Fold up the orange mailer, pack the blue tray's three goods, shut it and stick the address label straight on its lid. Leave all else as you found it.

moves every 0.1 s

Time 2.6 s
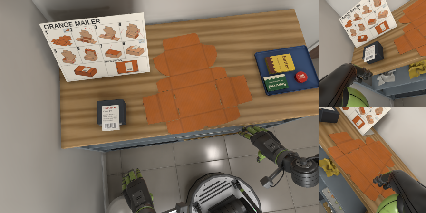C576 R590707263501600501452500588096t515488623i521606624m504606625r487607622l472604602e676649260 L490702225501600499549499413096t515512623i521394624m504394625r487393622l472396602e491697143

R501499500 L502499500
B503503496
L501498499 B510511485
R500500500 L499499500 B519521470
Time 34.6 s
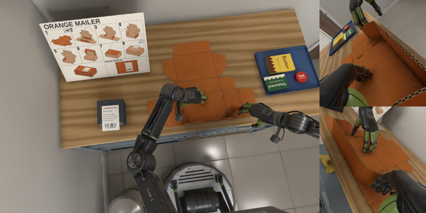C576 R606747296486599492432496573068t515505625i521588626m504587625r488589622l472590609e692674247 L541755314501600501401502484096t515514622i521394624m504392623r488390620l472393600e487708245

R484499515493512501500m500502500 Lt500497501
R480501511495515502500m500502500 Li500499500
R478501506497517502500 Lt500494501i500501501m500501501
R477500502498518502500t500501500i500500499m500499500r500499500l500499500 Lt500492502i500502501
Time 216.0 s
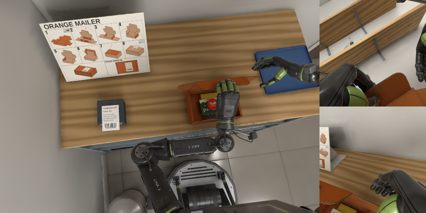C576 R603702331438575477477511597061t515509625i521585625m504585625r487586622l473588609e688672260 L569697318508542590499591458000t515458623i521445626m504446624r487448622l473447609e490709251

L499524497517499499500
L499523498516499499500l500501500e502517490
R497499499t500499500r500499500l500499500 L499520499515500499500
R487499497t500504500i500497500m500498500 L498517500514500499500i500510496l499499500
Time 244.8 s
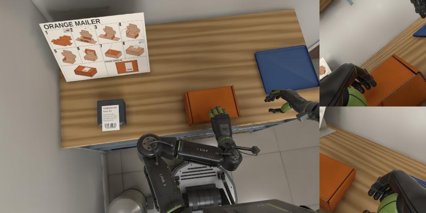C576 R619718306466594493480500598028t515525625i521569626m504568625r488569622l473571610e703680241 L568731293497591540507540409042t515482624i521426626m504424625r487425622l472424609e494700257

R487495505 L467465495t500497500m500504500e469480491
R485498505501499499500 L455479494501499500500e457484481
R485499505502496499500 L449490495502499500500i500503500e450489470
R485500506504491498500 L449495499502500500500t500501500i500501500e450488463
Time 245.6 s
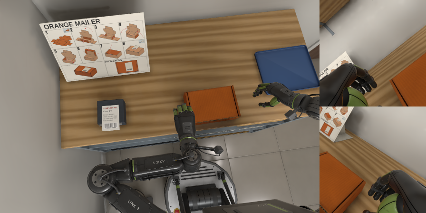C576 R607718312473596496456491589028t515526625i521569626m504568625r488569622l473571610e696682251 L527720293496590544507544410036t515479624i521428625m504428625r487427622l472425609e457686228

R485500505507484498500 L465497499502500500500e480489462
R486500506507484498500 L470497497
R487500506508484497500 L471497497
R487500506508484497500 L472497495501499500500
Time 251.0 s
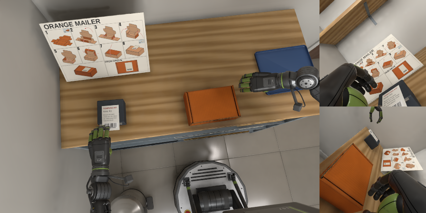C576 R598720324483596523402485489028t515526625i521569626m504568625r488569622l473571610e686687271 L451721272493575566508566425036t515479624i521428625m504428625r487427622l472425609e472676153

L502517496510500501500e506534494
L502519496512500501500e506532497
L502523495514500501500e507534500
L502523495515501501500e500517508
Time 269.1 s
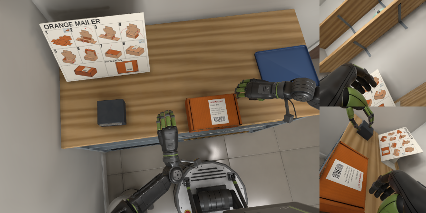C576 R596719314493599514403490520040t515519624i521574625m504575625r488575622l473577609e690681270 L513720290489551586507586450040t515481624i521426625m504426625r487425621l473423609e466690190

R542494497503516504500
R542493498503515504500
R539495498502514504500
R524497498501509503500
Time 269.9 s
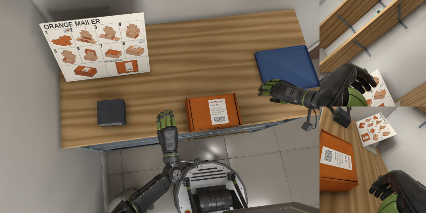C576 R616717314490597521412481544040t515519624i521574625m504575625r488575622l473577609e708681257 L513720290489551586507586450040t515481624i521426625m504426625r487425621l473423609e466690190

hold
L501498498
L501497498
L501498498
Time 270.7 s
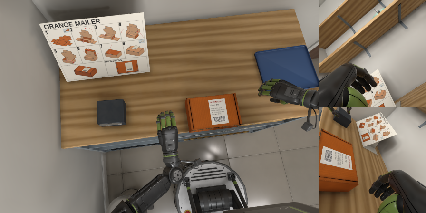C576 R616717314490597521412481544040t515519624i521574625m504575625r488575622l473577609e708681257 L513720290489551586507586450040t515481624i521426625m504426625r487425621l473423609e466689190

hold
hold
hold
hold
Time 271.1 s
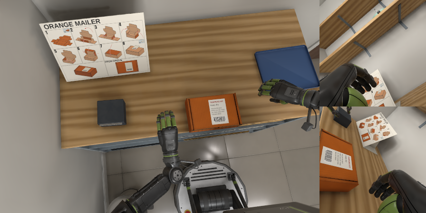C576 R616717314490597521412481544040t515519624i521574625m504575625r488575622l473577609e708681257 L513720290489551586507586450040t515481624i521426625m504426625r487425621l473423609e466690190

done
